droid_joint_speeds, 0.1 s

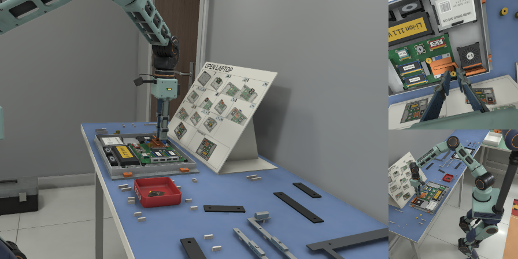R joints 43 57 53 91 -52 59 -137, 570 -86 44, 0 0 -100, 31 95 0, 20. Torso joints 362. Base. Camera -89 -987 329, 65 73 -23, 76 -65 7

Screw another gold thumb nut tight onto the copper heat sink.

[-0.01, -0.01, -0.02, 0.00, 0.01, 0.00, 0.04, 1.00, 0.000, 0.000, 0.000, 0.00]
